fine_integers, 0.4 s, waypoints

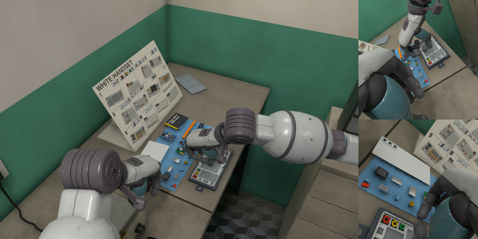R 608 -460 37, -1 -12 -99, 99 -12 0, 0, tips 24 44 133, 27 73 135, 9 54 92. L 641 -189 154, 0 0 -100, -2 100 0, 30, tips 21 -33 153, 30 -83 155, 6 -83 154. Base. Camera 368 145 786, 35 -66 -66, -88 -47 0
60770,-45956,3656,22872,20257,-1400,0,2403,4401,13265,2682,7318,13497,881,5405,9167,64124,-18929,15379,352,-31402,43,3018,2103,-3262,15308,2969,-8315,15455,600,-8326,15401,0,0,0

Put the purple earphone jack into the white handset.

63140,-51094,3828,23819,21433,1105,0,2403,4301,13265,2682,7318,13597,881,5405,9267,64142,-18994,15332,352,-31400,36,3014,2096,-3274,15262,2968,-8330,15423,602,-8346,15409,-2,1,0
